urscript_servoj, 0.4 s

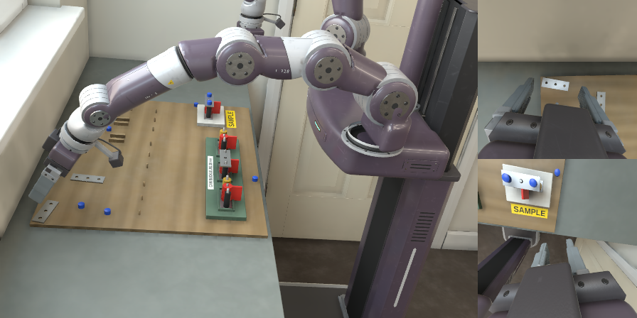R joints 38 12 20 124 1 25 -59, 288 -367 145, 0 1 -100, 34 -94 -1, 36. L joints 6 66 12 43 17 31 -29, 726 222 90, 49 -10 -87, -19 -98 1, 90. Torso joints 706. Base. Camera 448 1184 759, -9 -85 -52, -99 5 11
servoj([0.6707, 0.2098, 0.3444, 2.1630, 0.0106, 0.4307, -1.0234]) # right
rq_move(157) # right
servoj([0.1023, 1.1462, 0.2118, 0.7521, 0.2990, 0.5450, -0.5035]) # left
rq_move(11) # left
set_torso([0.706])
set_base([0.000, 0.000, 0.0000])

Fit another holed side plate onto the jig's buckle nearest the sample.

servoj([0.6683, 0.2090, 0.3440, 2.1632, 0.0104, 0.4317, -1.0208]) # right
servoj([0.0988, 1.2834, 0.1640, 0.6487, 0.2949, 0.5612, -0.5023]) # left
